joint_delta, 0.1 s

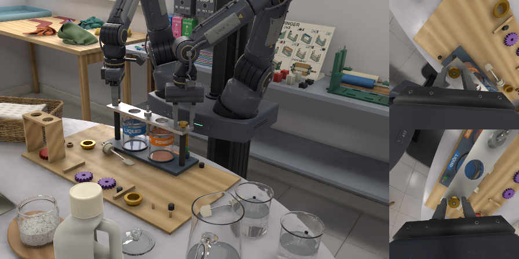R joints -43 24 -33 116 -9 48 72, 380 -146 901, -1 0 -100, 80 59 0, 36. L joints 1 22 22 116 -34 55 -96, 381 143 901, 0 1 -100, 66 -75 0, 36. Torso joints 461. Base. Camera 1292 821 1385, -75 -52 -41, -59 81 5

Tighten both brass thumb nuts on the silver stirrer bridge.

R558485573504458500245500 L457493445502524485772500 B500500500
